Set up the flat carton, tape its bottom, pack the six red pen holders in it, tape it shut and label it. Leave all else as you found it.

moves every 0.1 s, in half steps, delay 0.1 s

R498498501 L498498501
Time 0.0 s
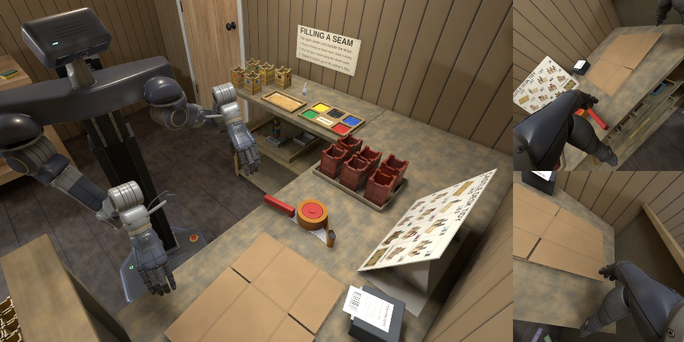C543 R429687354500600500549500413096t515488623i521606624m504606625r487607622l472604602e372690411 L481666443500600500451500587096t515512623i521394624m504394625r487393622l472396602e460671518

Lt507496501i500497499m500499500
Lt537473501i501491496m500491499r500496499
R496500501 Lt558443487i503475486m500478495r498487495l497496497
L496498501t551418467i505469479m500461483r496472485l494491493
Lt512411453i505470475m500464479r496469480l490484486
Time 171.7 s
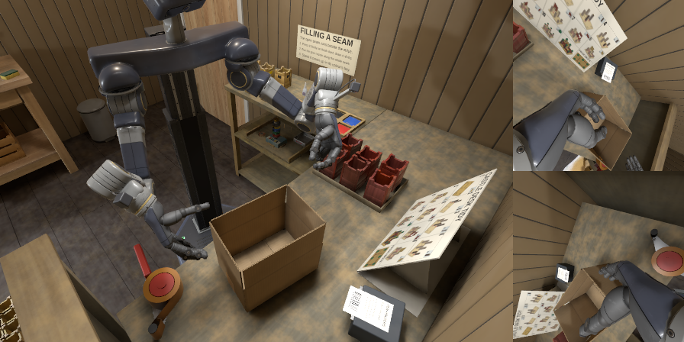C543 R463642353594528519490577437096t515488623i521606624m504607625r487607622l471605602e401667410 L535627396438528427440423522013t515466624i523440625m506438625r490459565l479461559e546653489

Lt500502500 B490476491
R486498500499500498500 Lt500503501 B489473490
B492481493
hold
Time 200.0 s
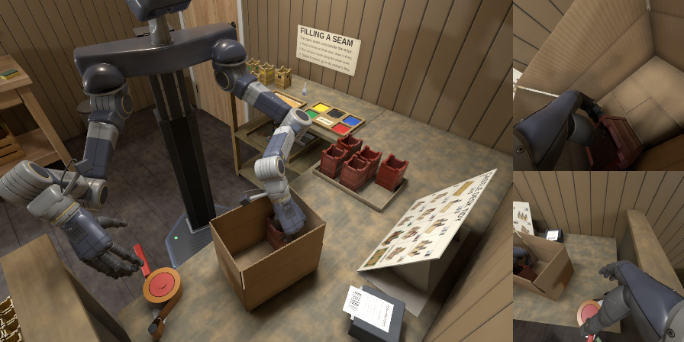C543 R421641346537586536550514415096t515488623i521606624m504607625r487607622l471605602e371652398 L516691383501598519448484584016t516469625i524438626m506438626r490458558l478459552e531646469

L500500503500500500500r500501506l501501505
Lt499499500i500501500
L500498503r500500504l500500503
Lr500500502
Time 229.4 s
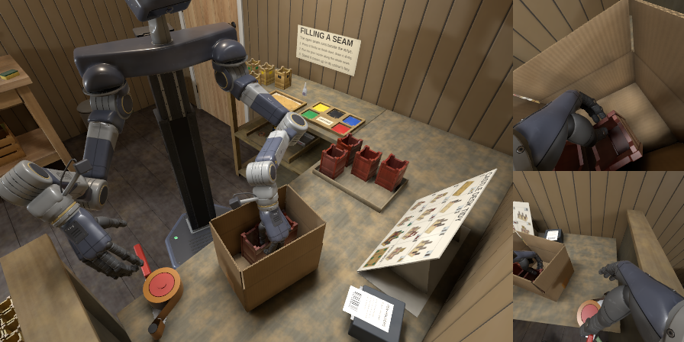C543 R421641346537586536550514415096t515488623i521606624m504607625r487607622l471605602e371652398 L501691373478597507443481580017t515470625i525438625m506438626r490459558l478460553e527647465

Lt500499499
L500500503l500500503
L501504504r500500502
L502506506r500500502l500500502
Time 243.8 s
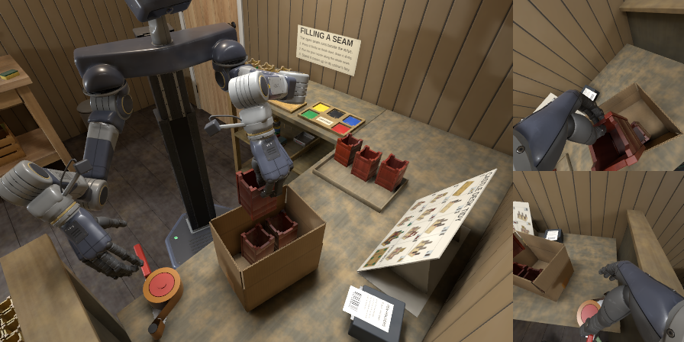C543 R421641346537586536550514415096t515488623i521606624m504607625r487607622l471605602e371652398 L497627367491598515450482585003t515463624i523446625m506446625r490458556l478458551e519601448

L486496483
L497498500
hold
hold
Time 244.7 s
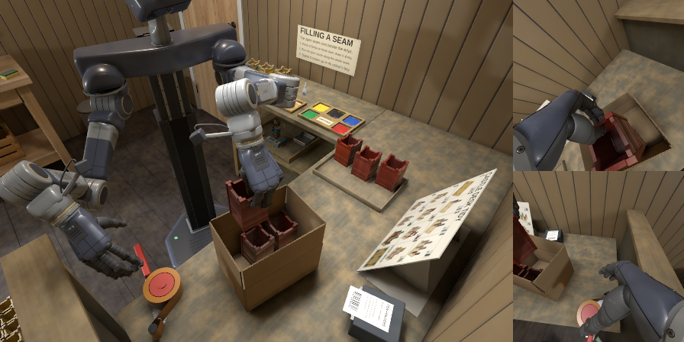C543 R421641346537586536550514415096t515488623i521606624m504607625r487607622l471605602e371652398 L495627363492599514450484585003t515463624i523446625m506446625r490458556l478458551e516601446

hold
L501498504
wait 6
Lt501478491m500508496r500499500
hold
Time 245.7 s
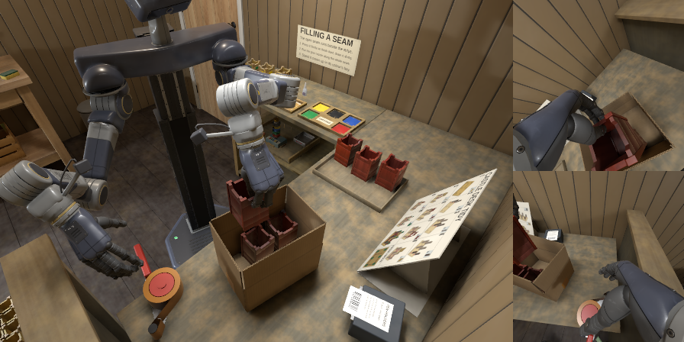C543 R421641346537586536550514415096t515488623i521606624m504607625r487607622l471605602e371652398 L495627364492599514450484585003t515463624i523446625m506446625r490458556l478458551e516601447

hold
hold
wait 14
Lt503479492
hold
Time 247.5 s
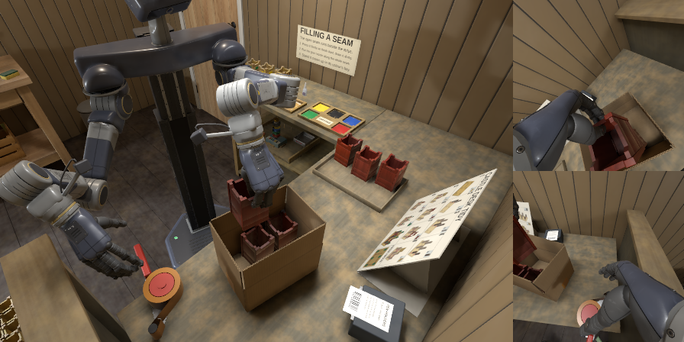C543 R421641346537586536550514415096t515488623i521606624m504607625r487607622l471605602e371652398 L495627364492599514450484585003t514463624i523446625m506445625r490457556l478458551e516601447

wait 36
Lt503478491
hold
hold
L491512501
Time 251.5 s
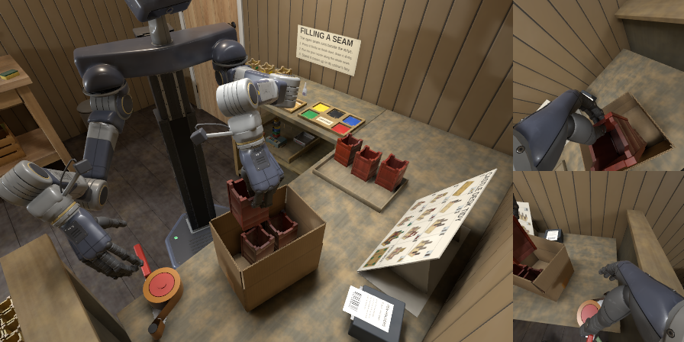C543 R421641346537586536550514415096t515488623i521606624m504607625r487607622l471605602e371652398 L495627364492599514450484585003t515463624i523446625m506445625r490457556l478458551e516601447

L482532498
L469556495498500501500e494528492
L464574494e494536492
L462588495e494544492
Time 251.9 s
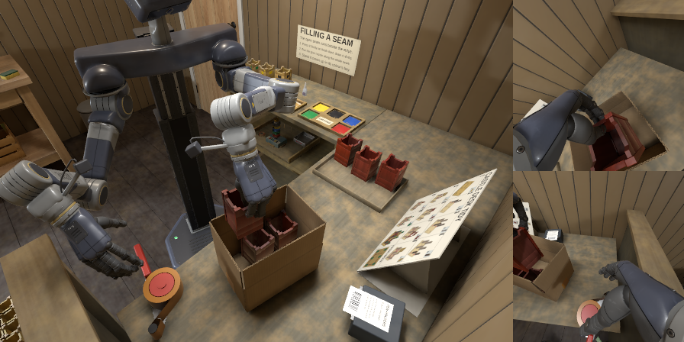C543 R421641346537586536550514415096t515488623i521606624m504607625r487607622l471605602e371652398 L489639362491599513450484585003t515463624i523446625m506445625r490457556l478458551e516606445

L466596497
L476602500
L485604503
L492604506e501554504
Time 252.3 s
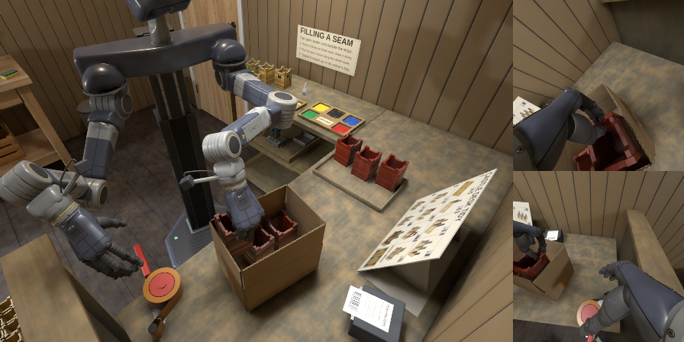C543 R421641346537586536550514415096t515488623i521606624m504607625r487607622l471605602e371652398 L483661361491599514450484585003t515463624i523445625m506445625r490457556l478458551e515618444

L497600507e503546508
L500590510
L500576510t503483493i497514494m499513493
L503554508
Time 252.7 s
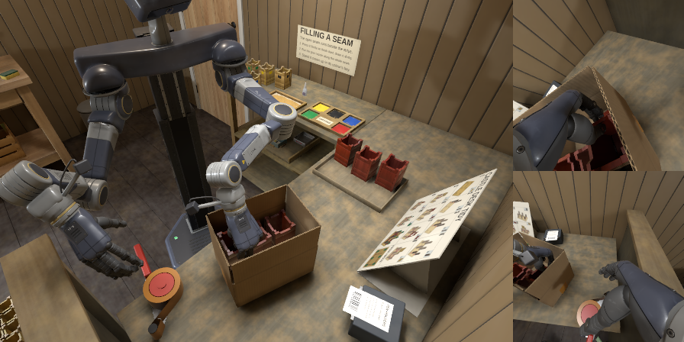C543 R421641346537586536550514415096t515488623i521606624m504607625r487607622l471605602e371652398 L482682362491599514450484585003t515462624i523445626m507444626r490457556l478458551e515628446

L503538508t502480492i498512495m499510495
L503530508
L503524508
L502516506
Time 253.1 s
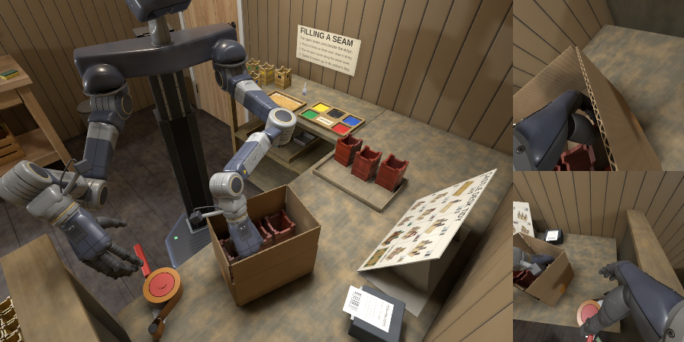C543 R421641346537586536550514415096t515488623i521606624m504607625r487607622l471605602e371652398 L483690363491599513450484585003t515463624i524446625m506445625r490457556l478458551e515633447

L501508504
L501504504
hold
hold
hold
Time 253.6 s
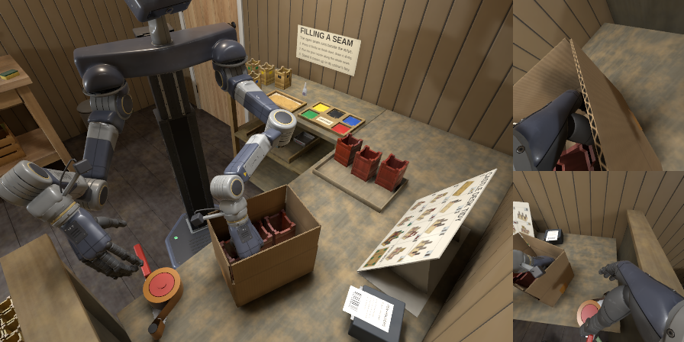C543 R421641346537586536550514415096t515488623i521606624m504607625r487607622l471605602e371652398 L483691363491599513450484585003t515463624i524446625m506445625r490457556l478458551e515633447

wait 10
Lt501487496i498506498m500505498
Lt500498500i500501500m500501500
Lt500501500i500499500m500499500
Lt500502500i500497500m500497500
Lt500503499i500496499m500496499
Lt500504499i500493500m500494500r500501501l500501501
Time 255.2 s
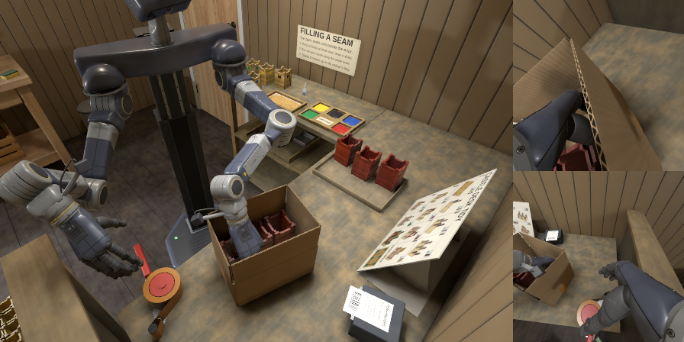C543 R421641346537586536550514415096t515488623i521606624m504607625r487607622l471605602e371652398 L483691363491599513450484585008t515466625i524444625m507443625r490457556l478458551e515633447

Lr500500503
Lt500502500r500501504l500502503
Lr500503504l501502506
Lr500502506l501501504
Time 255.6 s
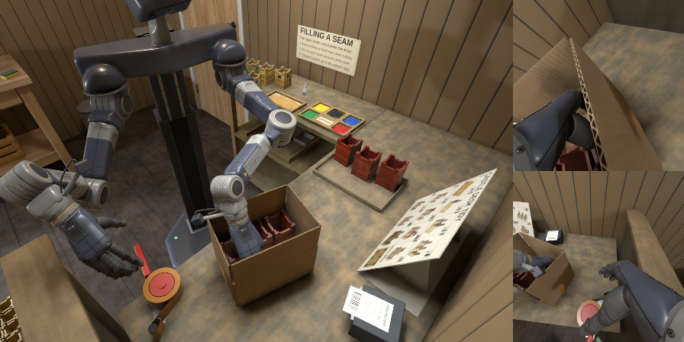C543 R421641346537586536550514415096t515488623i521606624m504607625r487607622l471605602e371652398 L483691363491599513450484585017t515469624i524437625m507438625r490458559l478459553e515633447

Lt500499500l500500503
Ll500500502
Lr500500502
L501496502r500500502
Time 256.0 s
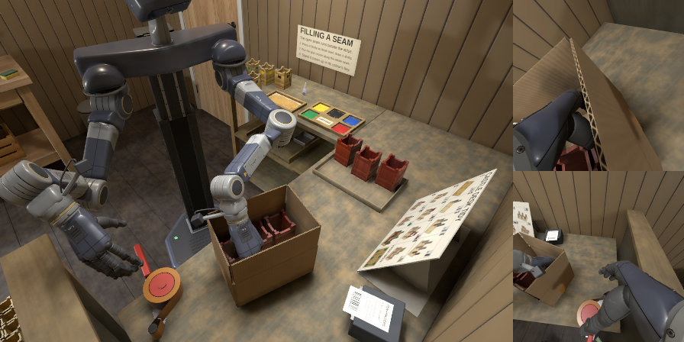C543 R421641346537586536550514415096t515488623i521606624m504607625r487607622l471605602e371652398 L483691363491599513450484585016t515469624i524437625m507438625r490460565l478460558e515633447

L501492502l501500501
L500484503
L501472504e502482496
L502458503l500501501e505472497
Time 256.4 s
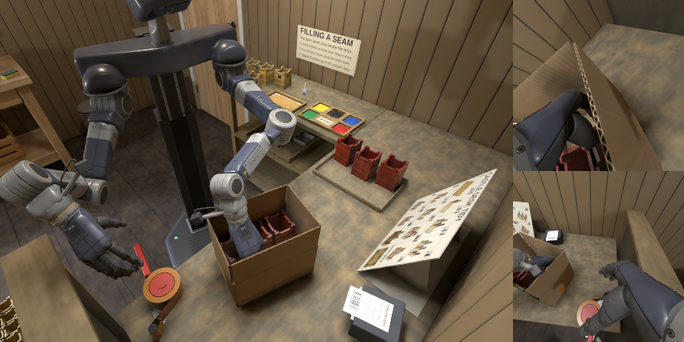C543 R421641346537586536550514415096t515488623i521606624m504607625r487607622l471605602e371652398 L483688363491599513450484585016t515469624i524437625m507438625r490460566l479460559e516631447

L504442502
L504424502
L510408503
L515398504
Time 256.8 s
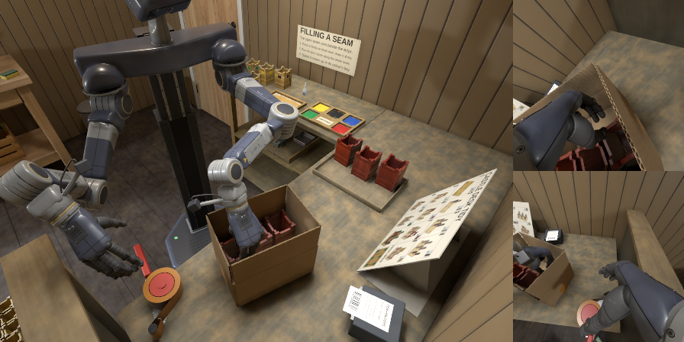C543 R421641346537586536550514415096t515488623i521606624m504607625r487607622l471605602e371652398 L484672363491599513450484585016t515469624i524437625m507438625r490460566l479461560e517624446

L524398510499500498500e510448500
L533408519e519452509
L543424533499500498500e533466523
L553450555498498497500e551484542
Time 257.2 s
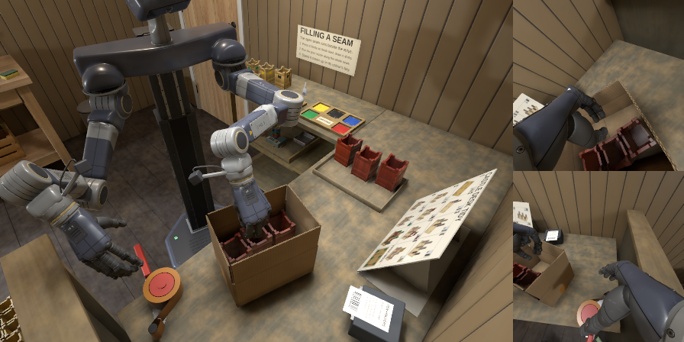C543 R421641346537586536550514415096t515488623i521606624m504607625r487607622l471605602e371652398 L490652367492599512450486585016t515469624i524437625m507438625r490460566l479461560e522614449

L560474575498498497500e565498557
L565488586496498498500e569504571
L567496592497498495500
L566498595497500495500
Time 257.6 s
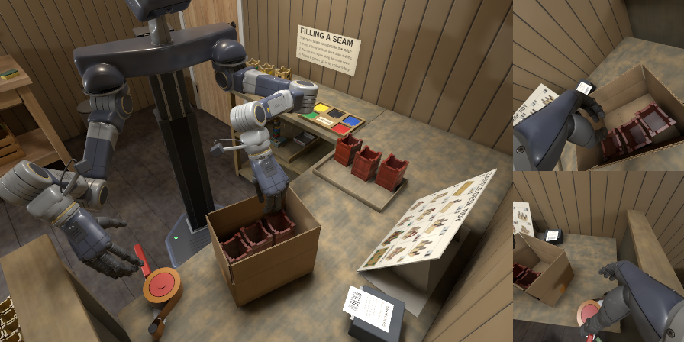C543 R421641346537586536550514415096t515488623i521606624m504607625r487607622l471605602e371652398 L504649384496599509448490585016t515469624i524437625m507438625r490460566l479461560e537615465

L565496596497500495500
L566492595497498495500e545510596
L564484592497498495500e536500600
L563472590499498496500
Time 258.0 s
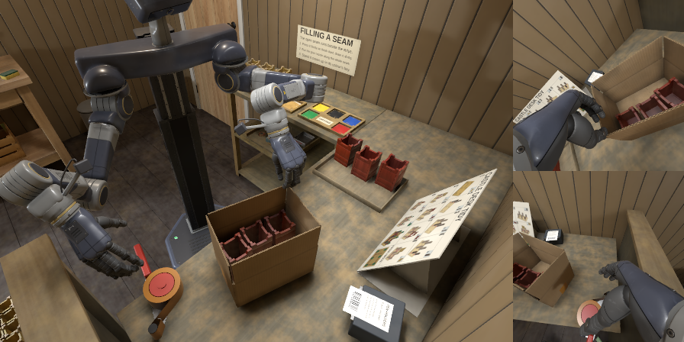C543 R421641346537586536550514415096t515488623i521606624m504607625r487607622l471605602e371652398 L519647405499600506447495585016t515469624i524437625m507438625r490460566l479461560e547617488

L563464590499498496500
L560464590497498495500
L561460587497500495500e506500599
L562462589498500497500e497500597
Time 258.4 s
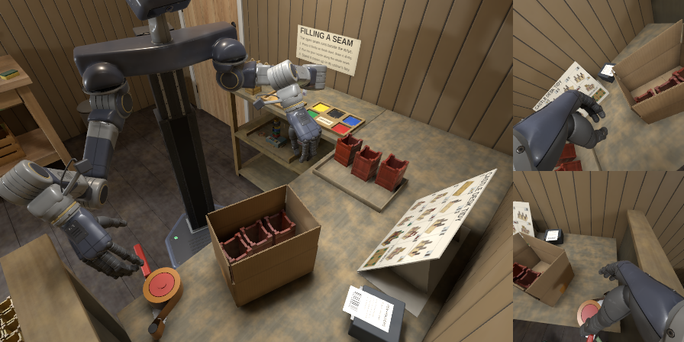C543 R421641346537586536550514415096t515488623i521606624m504607625r487607622l471605602e371651399 L533639424503600503446499584016t515469624i524437625m507438625r490460566l479461560e550618510

L563468590497498495500e489510596
L563480590497498495500e480520594
L564492592497498495500e472532596
L565502593497498495500e462542592
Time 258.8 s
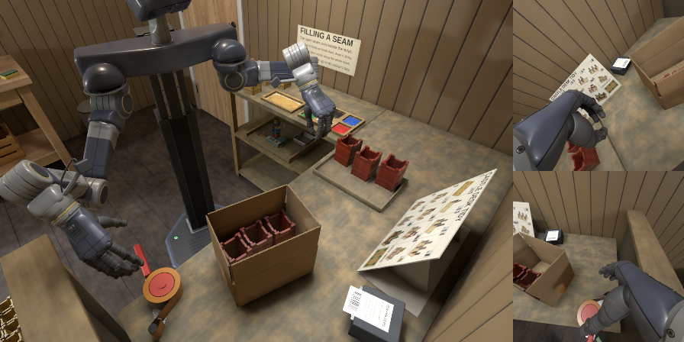C543 R421641346537586536550514415096t515488623i521606624m504607625r487607622l471605602e371651398 L547634444507600500445503583016t515469624i524437625m507438625r490460566l479461560e545623532

L564508595497498495500e455546585
L563512593498498494500e450548579
L563516590498498494500e449558560
L562524589497500495500e449584528
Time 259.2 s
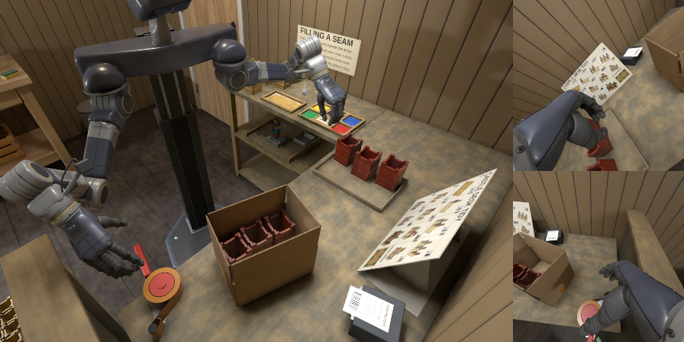C543 R421641346537586536550514415096t515488623i521606624m504607625r487607622l471605602e371651398 L561637464511599498444508582016t515469624i524437625m507438625r490460566l479461560e534634549

L561534587497500495500e452606497
L560546585498498494500e453610474
L557554582498498494500e454602459
L555556581497498495500e457588449
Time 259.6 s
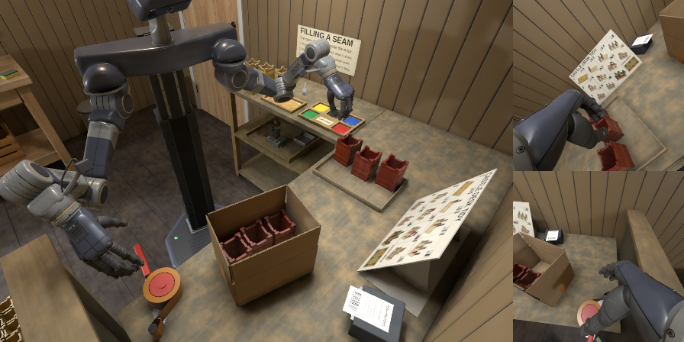C543 R421641346537586536550514415096t515488623i521606624m504607625r487607622l471605602e371651398 L575646483514599495444512582016t515469624i524437625m506438625r490460566l479461560e523658545

L552556578e466570448
L550554575499498496500e475548457
L545546564e483532468
L533532548499500496500e491518480
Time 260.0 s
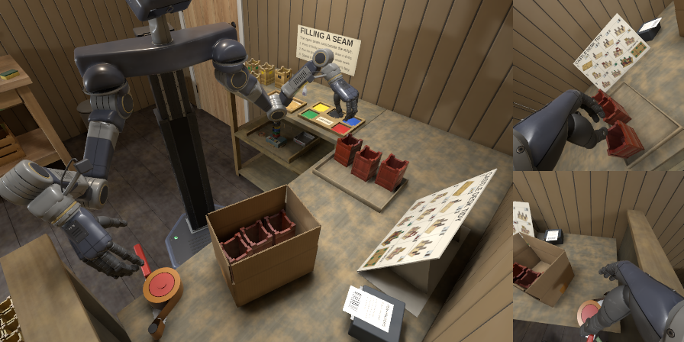C543 R421641346537586536550514415096t515488623i521606624m504607625r487607622l471605602e371651398 L586658499516598493443515581016t515469624i524437625m506438625r490460566l479461560e517669536

L519520531
L508508514
hold
hold
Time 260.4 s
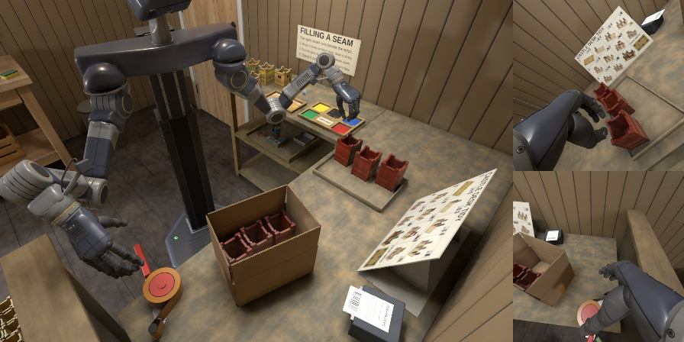C543 R421641346537586536550514415096t515488623i521606624m504607625r487607622l471605602e371651398 L589661503517598493443516581016t515469624i524437625m506438625r490460566l479461560e516670535

hold
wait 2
L496498501
L494498499
L497498500
